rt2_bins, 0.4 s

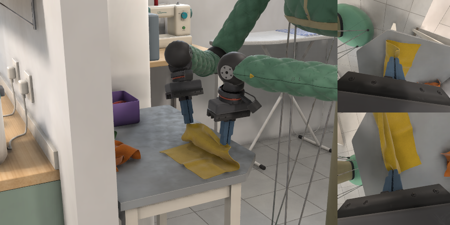R 574 62 87, -5 34 -94, 98 19 2, 2. L 533 266 87, 4 -14 -99, 98 19 2, 2. Base. Camera 1019 1442 560, -25 -92 -30, -96 27 -2

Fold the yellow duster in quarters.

0 147 136 115 125 154 132 255 144 135 115 122 158 131 252 128 128 128
